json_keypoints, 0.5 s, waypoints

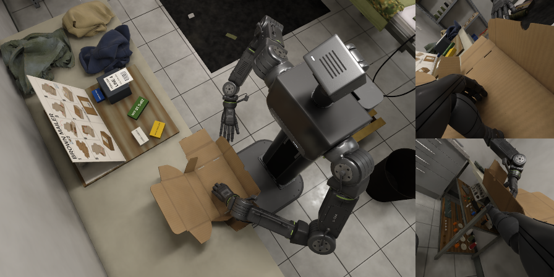R 164 -225 789, 18 24 -95, 55 78 30, 24, tips 47 87 62, 22 118 85, 4 129 86, -15 121 82, -33 101 74. L 363 28 835, 2 0 -100, -4 100 0, 60, tips 12 -3 104, 18 -75 106, 3 -76 105, -10 -77 102, -23 -78 91. Base. Camera 596 178 2189, -21 -28 -94, -85 53 3
{"right": {"points": [142.8, -253.8, 903.5, 151.9, -241.9, 782.4, 176.0, -208.0, 795.4], "thumb": [46.5, 87.2, 62.3], "index": [22.1, 117.6, 85.0], "middle": [3.8, 129.1, 85.6], "ring": [-14.9, 121.5, 81.9], "little": [-33.2, 101.4, 74.0]}, "left": {"points": [360.7, 27.8, 954.8, 361.4, 67.6, 834.8, 365.0, -12.2, 834.9], "thumb": [12.5, -3.2, 104.5], "index": [18.2, -75.3, 105.6], "middle": [3.4, -76.1, 105.3], "ring": [-10.1, -76.5, 102.0], "little": [-23.3, -77.6, 90.8]}, "base": [0.0, 0.0, 0.000]}

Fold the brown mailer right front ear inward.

{"right": {"points": [144.9, -252.7, 902.3, 153.9, -240.8, 781.2, 178.1, -206.7, 794.3], "thumb": [46.6, 87.1, 62.4], "index": [22.1, 120.1, 81.6], "middle": [3.7, 129.0, 85.7], "ring": [-15.2, 120.7, 82.5], "little": [-33.0, 103.1, 71.4]}, "left": {"points": [361.9, 28.2, 941.0, 361.0, 66.1, 822.7, 363.9, 1.8, 819.6], "thumb": [12.6, -2.9, 104.1], "index": [18.2, -74.2, 104.5], "middle": [2.6, -64.0, 106.8], "ring": [-10.1, -76.4, 102.0], "little": [-23.3, -77.6, 91.0]}, "base": [-0.1, -0.1, 0.000]}
